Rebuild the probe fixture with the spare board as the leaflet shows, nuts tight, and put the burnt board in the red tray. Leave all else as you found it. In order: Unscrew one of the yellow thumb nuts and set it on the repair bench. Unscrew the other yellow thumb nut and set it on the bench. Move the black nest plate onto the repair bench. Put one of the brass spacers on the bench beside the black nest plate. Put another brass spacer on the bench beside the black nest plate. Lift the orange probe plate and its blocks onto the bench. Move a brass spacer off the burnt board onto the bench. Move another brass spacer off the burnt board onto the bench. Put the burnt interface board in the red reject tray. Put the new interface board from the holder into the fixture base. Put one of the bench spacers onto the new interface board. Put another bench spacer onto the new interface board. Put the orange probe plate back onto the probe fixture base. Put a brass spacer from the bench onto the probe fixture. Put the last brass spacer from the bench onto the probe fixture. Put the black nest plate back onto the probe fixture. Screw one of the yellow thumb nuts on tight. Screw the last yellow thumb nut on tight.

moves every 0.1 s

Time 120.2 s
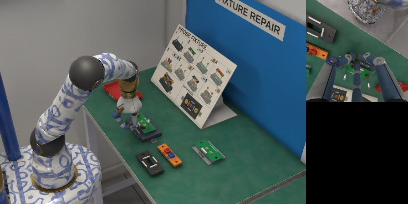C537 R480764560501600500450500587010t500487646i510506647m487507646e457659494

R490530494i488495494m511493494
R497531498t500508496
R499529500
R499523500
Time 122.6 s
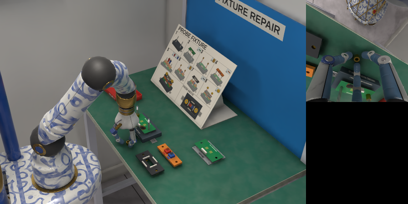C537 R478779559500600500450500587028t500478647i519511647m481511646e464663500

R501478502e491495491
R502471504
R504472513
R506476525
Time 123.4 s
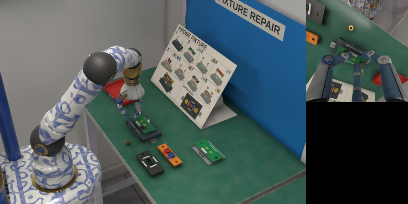C537 R483759577500600500450500587028t500478647i519511647m481511646e465663507

R510491537
R507501528
R504513516
R502523506e512512507
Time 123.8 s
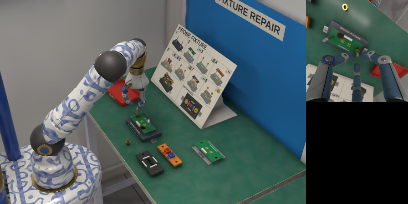C537 R487758592500600499450500587028t500478647i519511647m481511646e471669518

R501528501
R500528500
R499523500
R500516500
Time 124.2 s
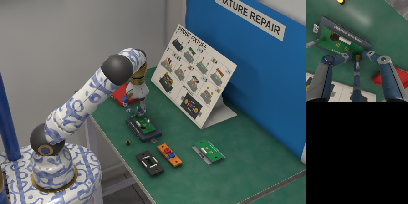C537 R487769593500600500450500587028t500478647i519511647m481511646e475673520

R500508499
hold
hold
hold
Rt500503500i496498499m502499500
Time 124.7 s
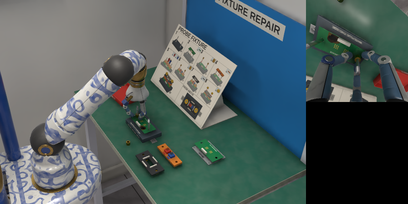C537 R487772593500600500450500587028t500478647i519511647m481511646e476674520

Rt500505500i495497499m504498500
Rt500505500i495497500
Rt500505500i496498500m504498500
Rt500505500i496498500m504497500
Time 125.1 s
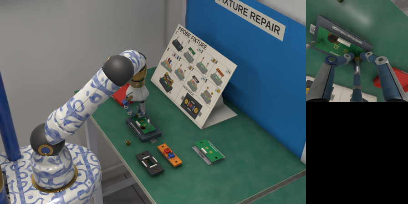C537 R487772593500600500450500587018t500484647i514508647m485509647e476674520

Rt500505500i495497500m504497500
Rt500505500i495497500m504497500
Rt500501499i498499499m502499499
Rt500504497i494497496m506497496
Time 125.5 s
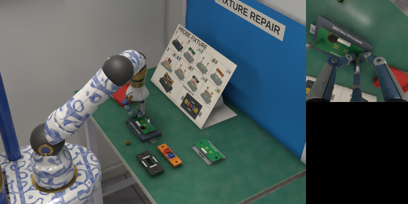C537 R487772593500600500450500587012t500487647i512507648m487507647e476674520

Rt500507495i490494493m510494493
R500499500t500509496i489493493m511494494
R500494500i489494494
R500487500t500508497
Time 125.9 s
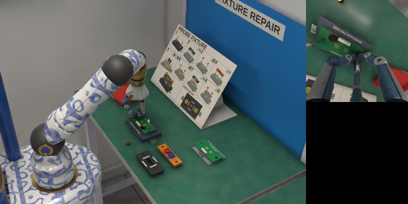C537 R487771593500600500450500587010t500488646i512506646m488507646e475673520

R500481500
R500477500
R500476500
R500475500
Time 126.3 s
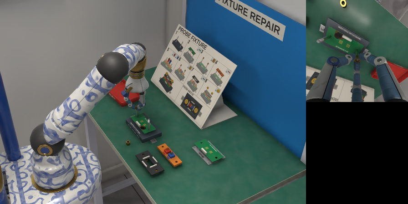C537 R487761592500600500450500587010t500488646i511506646m488507646e472670518

R500475500
R498477499
R490486495e493494493
R481497490
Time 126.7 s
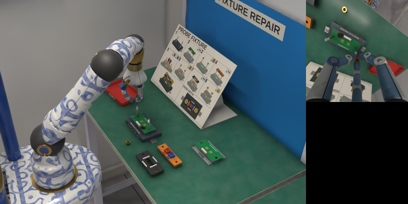C537 R485752592500600500450500587010t500488646i511506646m488507646e468666515

R472510484
R465519481
R465523481
R469523483
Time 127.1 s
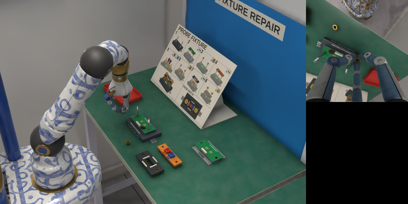C537 R470761583501600500450500587010t500488646i511506646m488507646e462661512

R480527489
R490530495
R496531498e517511511
R499530499e517512511
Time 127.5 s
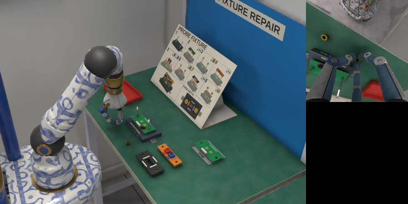C537 R466774581500600500450500587010t500488646i511506646m488507646e464663515

R500524499
R500517500i489496494
R500508500500500500500
hold
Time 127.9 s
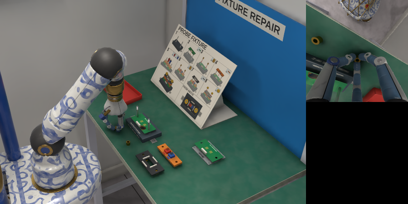C537 R466780581500600500450500587010t500488646i511507646m488507646e468666518

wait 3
Rt500504498i495497497m505497497
Rt500499500i499500500m501500500
Ri501500500m499500500
R500499500t500498500i501501500m499501500
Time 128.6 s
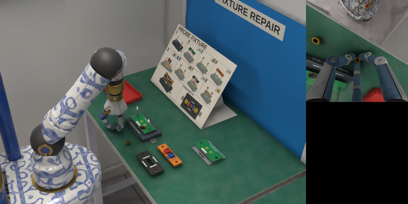C537 R466780581500600500450500587013t500487647i512507647m487508647e468666518

Rt500498500i502501500m498501500
Rt500497500i502502500m498501500
Rt500491500i507504500m493504500
Rt500486500i512507500m489507500
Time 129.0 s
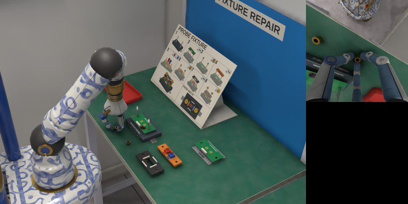C537 R466780581500600500450500587023t500481647i516510647m482510647e468666518

Rt500482500i515508500m485509500
Rt500482500i517509500m483510500
Rt500482500i517509500m483510500
Rt500487500i513507500
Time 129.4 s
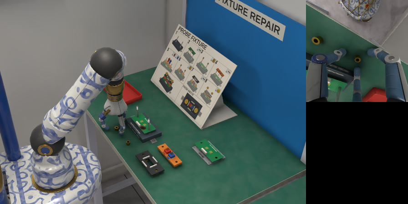C537 R466780581500600500450500587065t500458647i535520647m466521647e468666518

Rt500492500
Rm493503500
Rm494502500
Rm493501500
Rm493501500
hold
R501497500m493500500
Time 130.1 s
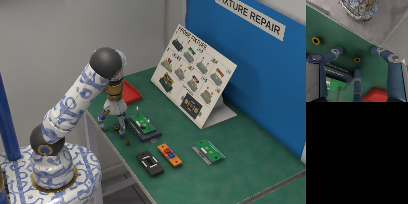C537 R466780581500600500450500586076t500453647i540523647m461524646e467666518

R501491500m493500500
R501482500m493499500
R501473500
R501468500m502500500
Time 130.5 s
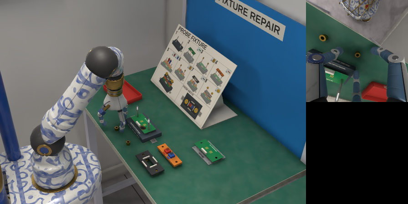C537 R466772581500600500450500587081t500453647i540523647m454524647e464663515

R501467500m504500500
R507470499m505500500
R517478497
R529485496e508505489
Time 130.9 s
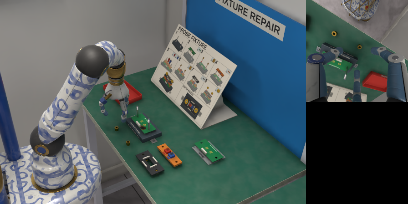C537 R469760580500600500450500587078t500453647i541523647m458524647e459660509

R541489494e515509489
R546491493e517511491
R545493493
R539498494
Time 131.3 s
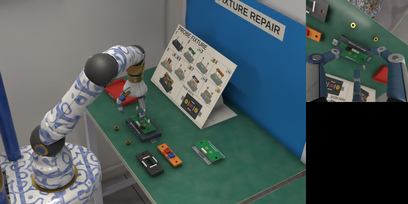C537 R486756578499600500450500587078t500453647i541523647m459524647e466664505

R529507495
R518516497
R507524499
R501528499
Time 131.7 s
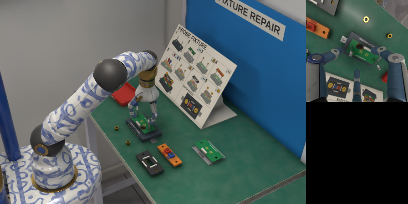C537 R497762576499600500450500587078t500453647i541523647m459524647e472669506

R499529500
R499526500
R500520500
R500511500
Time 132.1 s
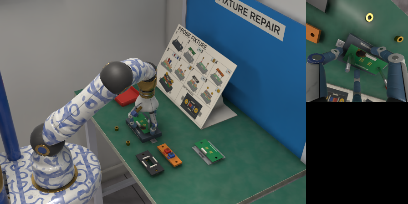C537 R497773576500600499450500587078t500453647i541523647m459524647e476672508

R500504500
hold
hold
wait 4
Rt500505500i496498500m504497500
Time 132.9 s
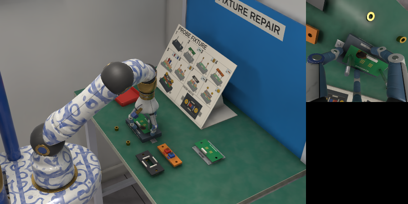C537 R497775576500600500450500587078t500453647i541523647m459524647e476673508

hold
Rt500505500i496498500m504497500
Rt500505500i496498500m504498500
Rt500505500i496498500m504498500
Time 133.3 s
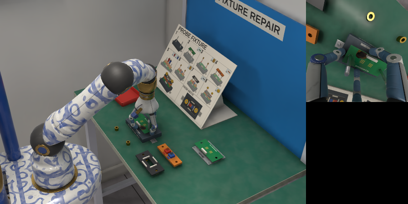C537 R497775576500600500450500587066t500460647i536521647m464521647e476673508

Rt500505500i496498500m504498500
Rt500505500i496497500m504498500
Rt500505500i495497500m505498500
Rt500502499i498499499m502499499
Rt500503499i496498499m504498499
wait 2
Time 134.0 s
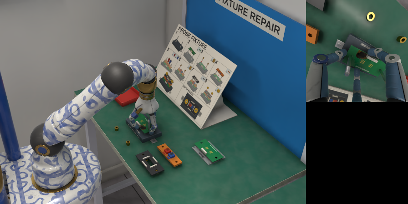C537 R497775576500600500450500587060t500463647i534519647m467519646e476673508

R500494499i496499499e500500495
R500488499
R500482499
R499479500
